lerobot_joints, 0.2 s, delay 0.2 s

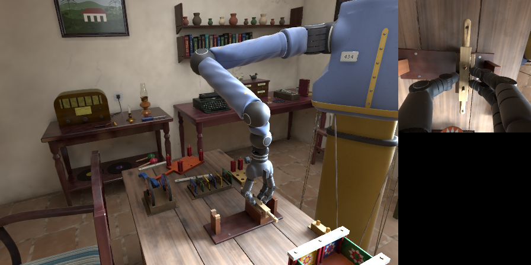R joints 82 38 -109 110 -70 -14 3, 642 -178 96, -1 0 -100, -92 38 1, 22, tips 0 -24 176, 15 20 178, -15 21 178. Torso joints 918. Base. Camera 1353 223 676, -66 -67 -34, -70 71 -4
{"j1.pos": 81.9, "j2.pos": 38.1, "j3.pos": -109.3, "j4.pos": 109.6, "j5.pos": -69.6, "j6.pos": -13.6, "j7.pos": 2.6, "grip.pos": 15, "thumb_x.pos": 0.0, "thumb_y.pos": -24.2, "thumb_z.pos": 176.3, "index_x.pos": 15.2, "index_y.pos": 20.4, "index_z.pos": 177.8, "middle_x.pos": -15.2, "middle_y.pos": 20.9, "middle_z.pos": 177.6, "t1.pos": 917.5, "forward.pos": 0.0, "left.pos": 0.0, "turn_left.pos": 0.0}

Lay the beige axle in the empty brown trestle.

{"j1.pos": 81.9, "j2.pos": 38.1, "j3.pos": -109.3, "j4.pos": 109.6, "j5.pos": -69.6, "j6.pos": -13.6, "j7.pos": 2.6, "grip.pos": 24, "thumb_x.pos": 0.0, "thumb_y.pos": -29.8, "thumb_z.pos": 176.3, "index_x.pos": 15.2, "index_y.pos": 29.4, "index_z.pos": 177.9, "middle_x.pos": -15.2, "middle_y.pos": 27.9, "middle_z.pos": 177.6, "t1.pos": 917.5, "forward.pos": 0.0, "left.pos": 0.0, "turn_left.pos": 0.0}
